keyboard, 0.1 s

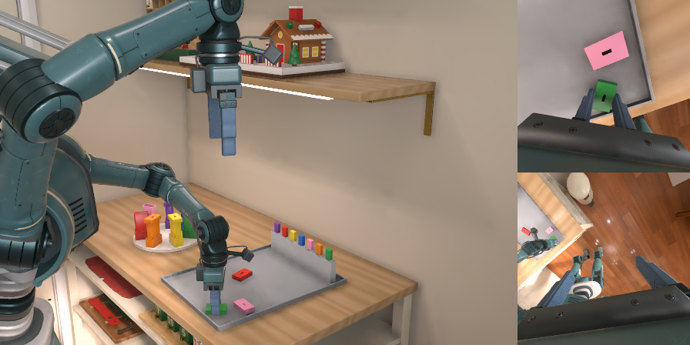R -61 197 855, 0 100 0, 24 0 -97, 110. L -115 717 1229, 0 100 0, 0 0 -100, 31. Base. Camera 737, 0 28 96, 100 1 0

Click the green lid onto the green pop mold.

L> a3 r8 w11 x31
